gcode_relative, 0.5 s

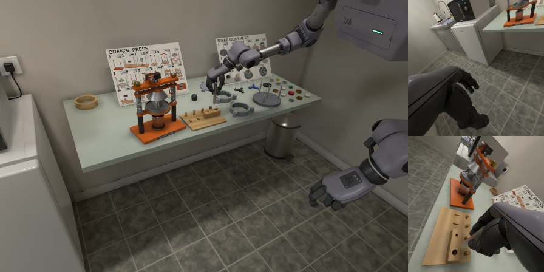R 363 -468 929, -1 -2 -100, 100 -10 -1, 5, tips 15 33 124, 21 54 126, 5 52 124, -12 41 57, -27 38 52. L 200 256 947, -14 -16 -98, -99 10 12, 59, tips 15 -9 124, 24 -84 125, 5 -84 126, -11 -40 66, -27 -37 60. Base. Camera 654 650 1479, -18 -79 -58, -98 18 6

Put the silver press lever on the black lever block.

T1 G91 G1 X88.5 Y3.9 Z81.0 A-2.3 B0.1 C14.4 S0.0
T1 M100 (ring) -0.1 0.9 -1.1
T1 M100 (little) -0.2 0.7 -1.0
